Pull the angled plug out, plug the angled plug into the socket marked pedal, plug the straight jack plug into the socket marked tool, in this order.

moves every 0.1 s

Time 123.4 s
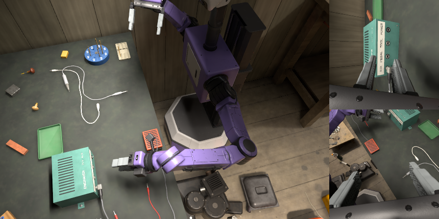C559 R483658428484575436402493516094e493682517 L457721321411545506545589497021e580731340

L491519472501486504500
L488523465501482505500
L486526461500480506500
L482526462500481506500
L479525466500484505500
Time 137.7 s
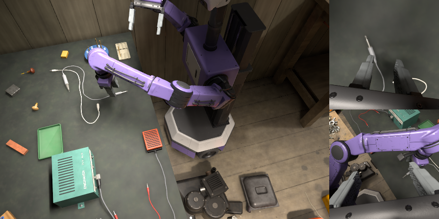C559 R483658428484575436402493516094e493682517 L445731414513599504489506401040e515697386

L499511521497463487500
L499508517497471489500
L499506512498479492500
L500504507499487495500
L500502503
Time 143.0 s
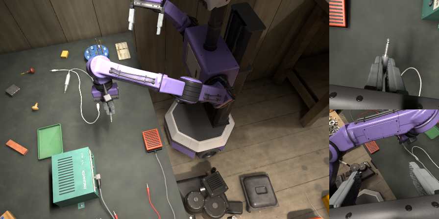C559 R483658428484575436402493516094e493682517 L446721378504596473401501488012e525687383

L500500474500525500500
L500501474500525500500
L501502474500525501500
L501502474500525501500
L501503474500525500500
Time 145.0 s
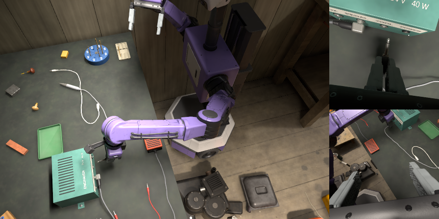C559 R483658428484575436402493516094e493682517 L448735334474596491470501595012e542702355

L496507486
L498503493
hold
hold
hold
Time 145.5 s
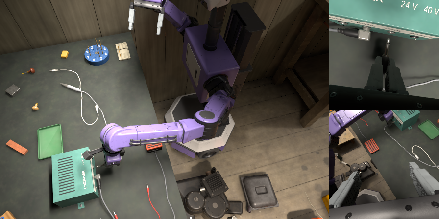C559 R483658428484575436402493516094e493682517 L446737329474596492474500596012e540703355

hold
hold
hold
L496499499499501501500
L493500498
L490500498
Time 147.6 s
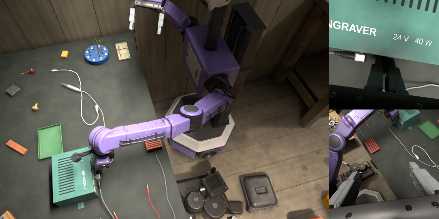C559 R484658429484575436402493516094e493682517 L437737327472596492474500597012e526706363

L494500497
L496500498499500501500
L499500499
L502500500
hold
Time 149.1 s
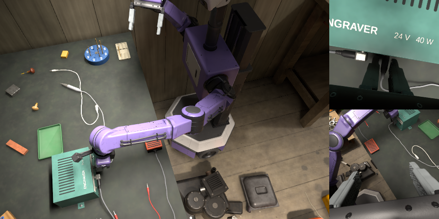C559 R483658428484575436402493516094e493682517 L437737327472596492474501597022e528705361

L503490501
L506480502
L509471503500500501500
L514463504499500503500
L519456505498501507500
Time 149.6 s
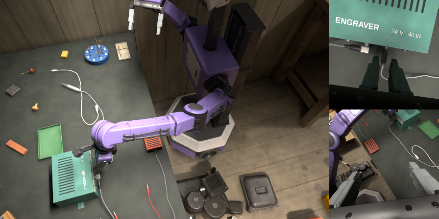C559 R483658428484575436402493516094e493682517 L441727328470595491474501597022e530702362

L522455506498500509538
L522458506498500511500
L519466506498500509500
L514474505498501508500
L509483503
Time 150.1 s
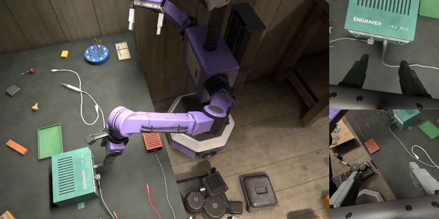C559 R483658428484575436402493516094e493682517 L449712330458590488475500597060e545697356

hold
L502497501500500501500
hold
hold
L500499500
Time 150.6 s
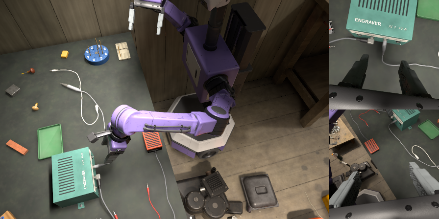C559 R483658428484575436402493516094e493682517 L450711330456589488475500597060e548696356

hold
hold
hold
hold
hold
hold
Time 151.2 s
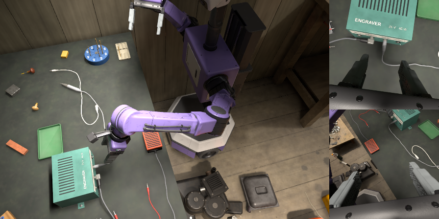C559 R483658428484575436402493516094e493682517 L449710330456589488475500597060e547696356

hold
hold
hold
hold
hold
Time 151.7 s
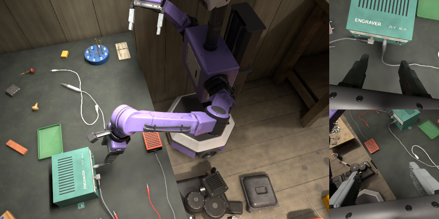C559 R483658428484575436402493516094e493682517 L449710330456589488475500597060e547696356

done
